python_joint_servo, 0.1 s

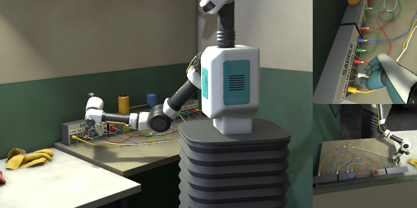R joints 32 25 64 -13 -85 161, 528 -573 873, 64 -39 -66, -76 -45 -47, 2, tips 15 36 124, 15 61 125, 7 45 66, -10 42 59, -21 41 53. Torso joints 360. Base. Camera 455 1512 1442, -13 -97 -20, -99 13 -1
arm.servo_j([0.553, 0.429, 1.120, -0.230, -1.492, 2.817])
arm.gripper.move(0.002)
arm.move_thumb(0.015, 0.036, 0.124)
arm.move_index(0.015, 0.061, 0.125)
arm.move_middle(0.007, 0.045, 0.066)
arm.move_ring(-0.010, 0.042, 0.059)
arm.move_little(-0.021, 0.041, 0.053)
torso.move(0.360)
base.move(0.000, 0.000, 0.000)

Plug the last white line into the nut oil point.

arm.servo_j([0.549, 0.431, 1.126, -0.228, -1.495, 2.817])
arm.gripper.move(0.000)
arm.move_thumb(0.017, 0.042, 0.122)
arm.move_index(0.016, 0.054, 0.124)
arm.move_ring(-0.010, 0.042, 0.058)
arm.move_little(-0.021, 0.041, 0.052)
